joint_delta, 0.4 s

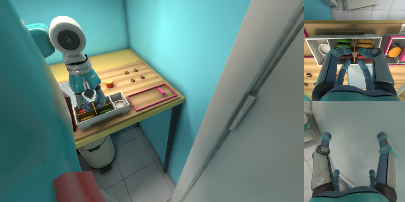R joints -28 7 9 64 110 -28 -46, 188 -365 689, 73 16 -66, 38 -91 20, 126, tips 0 -73 123, 72 0 123, 0 72 123, -72 0 123. L joints -29 39 5 127 39 -95 47, 175 438 922, -3 1 -100, -81 -59 2, 29, tips 0 22 123, 21 0 124, 0 -21 123, -21 0 124. Torso joints 637. Base. Head 52 43. Camera 126 65 1237, 45 57 -68, 78 -62 0

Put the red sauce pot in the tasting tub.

Rm500500500 L544604514425618538275534t500517500i517500500m500483500r483500500 B500500500 E500499
